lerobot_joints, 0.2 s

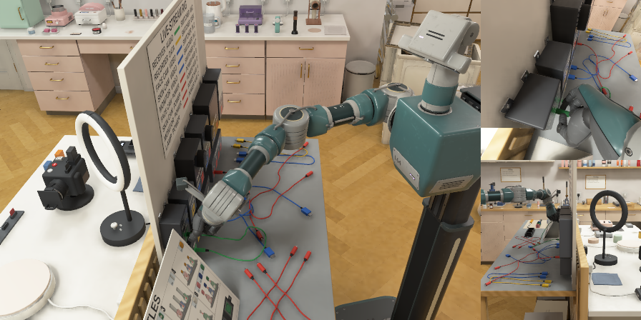R joints 91 -6 -98 43 -114 98 -8, 702 29 166, 55 6 -83, -34 -90 -29, 0, tips 13 41 105, 18 61 109, 7 46 63, -10 43 56, -22 42 50. Torso joints 733. Base. Camera 709 827 972, -15 -80 -58, -98 21 -3
{"j1.pos": 90.8, "j2.pos": -6.0, "j3.pos": -97.9, "j4.pos": 43.1, "j5.pos": -113.8, "j6.pos": 98.2, "j7.pos": -7.7, "grip.pos": 0, "thumb_x.pos": 13.5, "thumb_y.pos": 40.9, "thumb_z.pos": 104.7, "index_x.pos": 17.7, "index_y.pos": 61.0, "index_z.pos": 109.3, "middle_x.pos": 6.6, "middle_y.pos": 45.7, "middle_z.pos": 62.6, "ring_x.pos": -10.0, "ring_y.pos": 43.3, "ring_z.pos": 55.8, "little_x.pos": -21.8, "little_y.pos": 41.8, "little_z.pos": 50.3, "t1.pos": 733.1, "forward.pos": 0.0, "left.pos": 0.0, "turn_left.pos": 0.0}

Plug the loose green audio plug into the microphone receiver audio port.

{"j1.pos": 90.7, "j2.pos": -6.9, "j3.pos": -98.1, "j4.pos": 40.1, "j5.pos": -114.4, "j6.pos": 96.8, "j7.pos": -9.6, "grip.pos": 0, "thumb_x.pos": 22.3, "thumb_y.pos": 64.1, "thumb_z.pos": 85.9, "index_x.pos": 25.9, "index_y.pos": 28.2, "index_z.pos": 84.5, "middle_x.pos": 6.6, "middle_y.pos": 45.7, "middle_z.pos": 62.7, "ring_x.pos": -10.1, "ring_y.pos": 43.4, "ring_z.pos": 55.9, "little_x.pos": -21.4, "little_y.pos": 41.8, "little_z.pos": 50.3, "t1.pos": 733.2, "forward.pos": 0.0, "left.pos": 0.0, "turn_left.pos": 0.0}
